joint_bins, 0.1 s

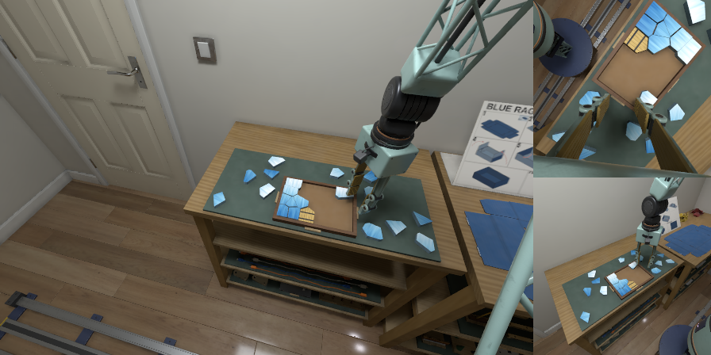R joints -6 26 132 4 22 63, 575 65 84, 1 2 -100, 87 50 2, 62. Torso joints 65. Camera 57 230 674, 66 17 -73, 25 -97 0

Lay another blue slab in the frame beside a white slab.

137 126 133 124 124 108 90 128
